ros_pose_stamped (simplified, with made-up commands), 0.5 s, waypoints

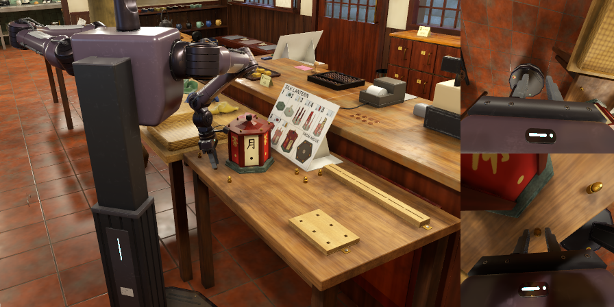R 443 -105 27, 3 -20 -98, -99 -16 0, 32. L 413 350 294, 0 -1 -100, 78 -63 0, 36. Base. Camera -1116 -697 826, 86 29 -41, 30 -95 -4
right_pose: {position: {x: 0.4427, y: -0.1053, z: 0.0266}, orientation: {x: 0.758, y: -0.645, z: 0.076, w: 0.066}}
right_gripper: {position: 0.0318}
left_pose: {position: {x: 0.4130, y: 0.3496, z: 0.2944}, orientation: {x: 0.901, y: 0.433, z: -0.002, w: 0.003}}
left_gripper: {position: 0.0358}
base: {forward: 0.0000, left: 0.0000, turn_left: 0.000}

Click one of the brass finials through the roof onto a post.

right_pose: {position: {x: 0.4425, y: -0.1049, z: 0.0274}, orientation: {x: 0.758, y: -0.645, z: 0.076, w: 0.065}}
right_gripper: {position: 0.0058}
left_pose: {position: {x: 0.4129, y: 0.3498, z: 0.2947}, orientation: {x: 0.901, y: 0.433, z: -0.002, w: 0.003}}
base: {forward: 0.0000, left: -0.0001, turn_left: 0.000}
